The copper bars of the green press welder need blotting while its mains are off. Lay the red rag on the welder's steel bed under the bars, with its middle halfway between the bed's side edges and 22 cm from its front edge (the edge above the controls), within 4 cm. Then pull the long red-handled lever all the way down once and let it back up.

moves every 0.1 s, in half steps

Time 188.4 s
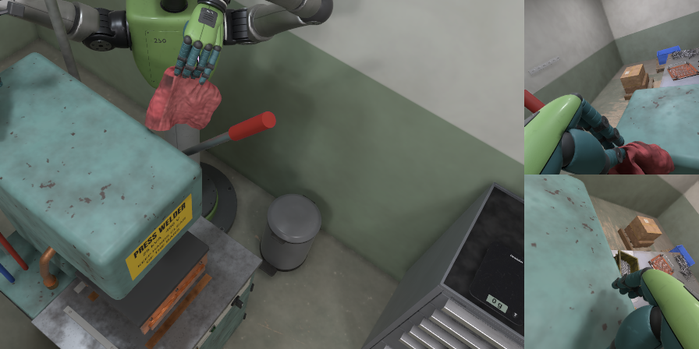C556 R378702418501600500514500401096t515488623i521606624m504606625r487607622l472604602e343699506 L478681431469589468502535594000t517464625i522450626m505452625r488453621l472416609e556692507

L548570561495524481500l500502500
L539586544495520485500e578550528
L530600526494516489500m502510494l500502500e569554523
L522606512493514493500e558556515
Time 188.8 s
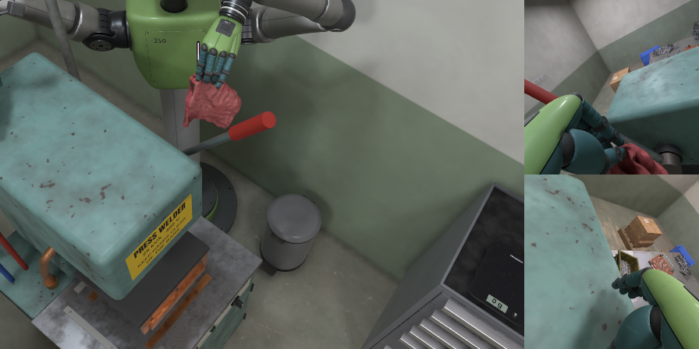C556 R378702418501600500514500401096t515488623i521606624m504606625r487607622l472604602e343699506 L487696441474591467518538591000t517464624i521450626m503453625r488453621l472418609e574703513

L514608499493510495500t503467484i497521490m502508495
L510608490494508497500t501474489i498517492m501506496
L508608489494508499500t500480492i498514494m500505497
L510608490494508499500
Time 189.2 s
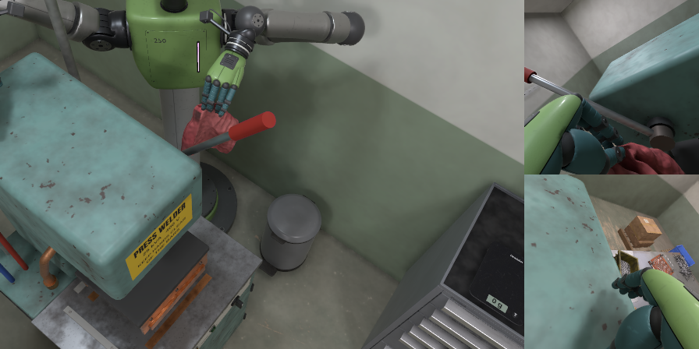C556 R378702418501600500514500401096t515488623i521606624m504606625r487607622l472604602e343699506 L490723440474590464527542586000t516463624i520449626m504452625r488453621l472419609e583716514

L510608490492506499500e529552507
L508610489492506499500t501480493e525552507
L508608489494508499500e524556504
L510610488494508499500e522560502
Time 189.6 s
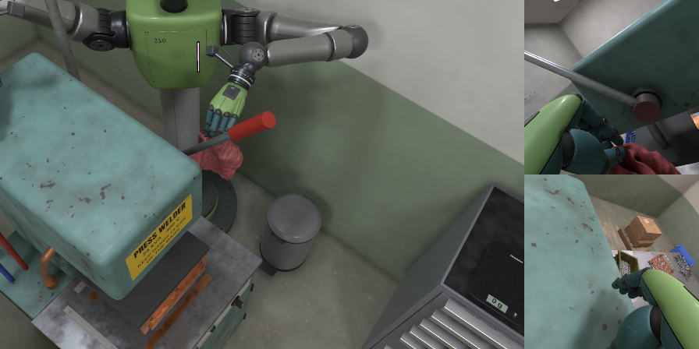C556 R378702418501600500514500401096t515488623i521606624m504606625r487607622l472604602e343699506 L492746438473588461532547582000t516463625i521449626m504452625r488453621l472419609e589728515

L510610488492506499500e518562501
L510608490492506499500e516562501
L510608490492506499500e514566502
L510610490492506499500e510568502
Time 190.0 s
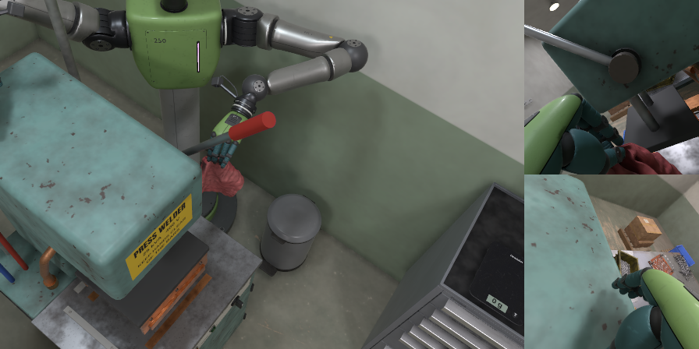C556 R378702418500600500514500401096t515488623i521606624m504606625r487607622l472604602e343699506 L494771436472586457536551578000t517463625i521449626m504452625r488453621l472419609e593742516

L508608487492506499500
L505604485492508501500
L501588484492506501500e500584502
L499570486494504501500e495586503
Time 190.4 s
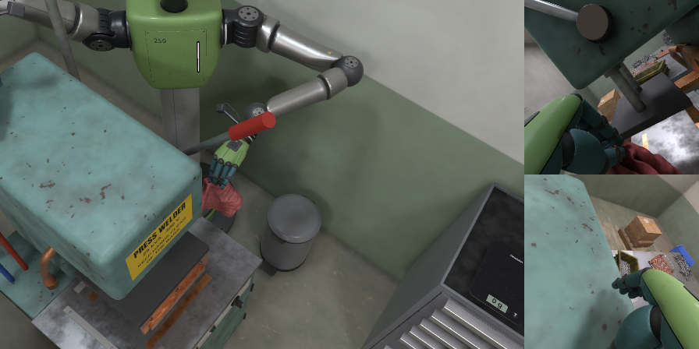C556 R379702418500600500514500401096t515488623i521606624m504606625r487607622l472604602e343699506 L495792433470583454540555573000t517463625i521449626m504452625r488453621l472419609e593758516

L495562485494506501500e490596508
L493560482491506503500e483614515
L492560478491504504500e474622520
L490562478491504504500t501478491i499516493e465616522
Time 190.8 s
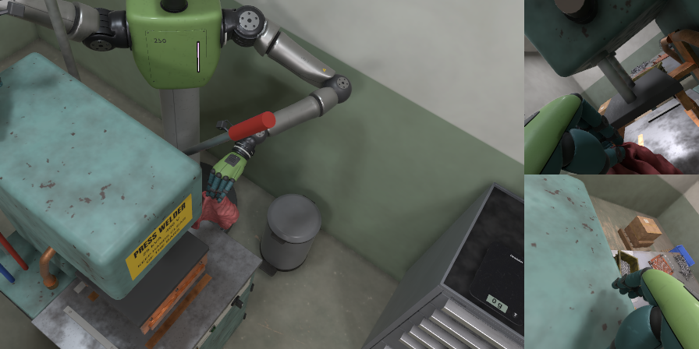C556 R379702418500600500514500401096t515488623i521606624m504606625r487607622l472604602e343699506 L494804429467580451542559569000t517463625i521449626m504452625r488453621l472419609e590782518

L485566473491504506500t501480492i499515494e456608518
L475576461486506508500e441612514
L463582449484508511500e426608505
L451580442481510513500t500476490i496516493m500507497e416592491
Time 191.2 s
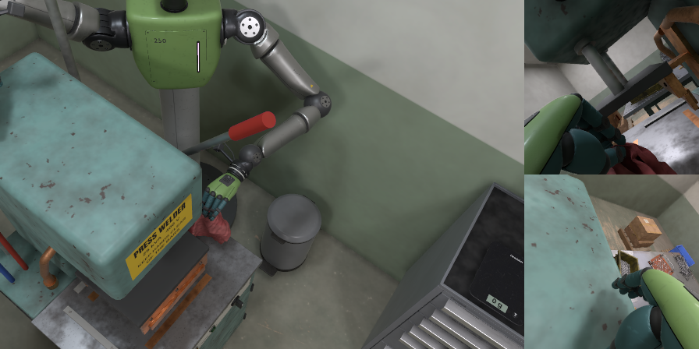C556 R379702418500600500514500401096t515488623i521606624m504606625r487607622l472604602e343699506 L487821420459573445542569560000t518463625i525450625m504452625r488453621l472419609e577805521

L446574437479510515500t501472487i494517492m501508496l500501500e416568473
L445566435479510515500t502468484i495519490m501508495e420544457
L441560432481510513500t503465482i496522489m501509495l500501500e421524443
L443544431486506510500t504462479i495525487m500511494l500502500e425504432
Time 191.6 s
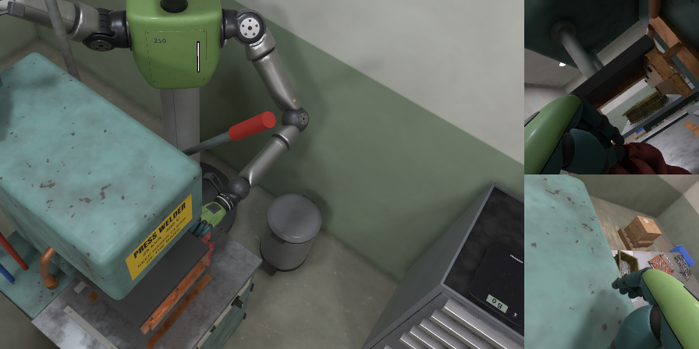C556 R379702418500600500514500401096t515488623i521606624m504606625r487607622l472604602e343699506 L475835406447559439538581545000t516462624i522449626m504453625r488453621l472420609e560815512

L444530429491504506500t504466482i496524489m501510495
L444516427t504463479i496526487m501511494
L444508429500502500500m500511493l500502500
L444504429t504461478e424460425
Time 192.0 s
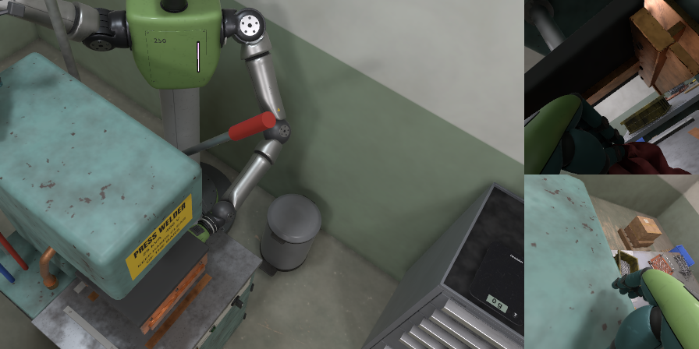C556 R378702418500600500514500401096t515488623i521606624m504606625r487607622l472604602e343699506 L464840392444554438536584541000t516462624i522450626m505453626r488453621l472421609e543812496

L448502430e417450428
L451502432l500502500
L457508445502500498500m500512493
L472518466505500497500e422466470
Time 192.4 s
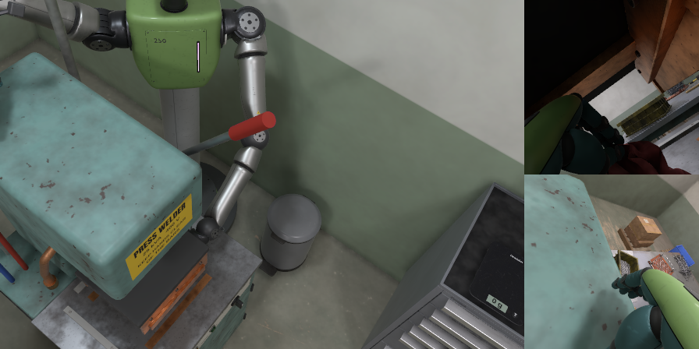C556 R378702418500600500514500401096t515488623i521606624m504606625r487607622l472604602e343699506 L451841376443555439537584541000t516462624i522449626m505452626r488453621l472424609e523802482

L487528483507500493500l500502500e451476481
L498538498510498490500e479490494
L501546508512498488500l500502500
L503542509512500488500l501502500
